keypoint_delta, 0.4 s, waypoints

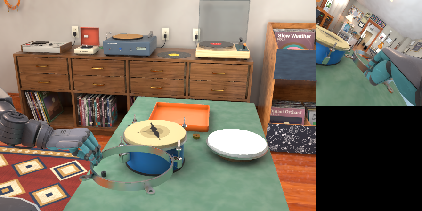R -173 461 822, 57 82 7, 82 -56 -4, 0, tips 16 40 120, 20 58 122, 4 51 122, -12 50 118, -27 60 107. Base. Camera 592, 0 35 94, 100 0 0

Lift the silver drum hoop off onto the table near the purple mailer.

R499567496499501499499501499t506547460i499468483m501483489r501496498l500500500 B500500500
